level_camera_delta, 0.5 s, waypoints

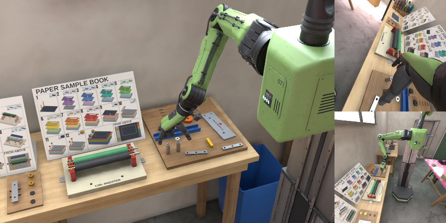R 16 935 1112, 16 98 9, -99 16 -4, 70, tips 15 -11 123, 15 104 124, 6 43 74, -10 40 66. Base. Camera 1052, -1 58 81, 100 1 0

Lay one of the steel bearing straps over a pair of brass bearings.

R503499501500500501501i500501500m500500500r500500500 B405500499
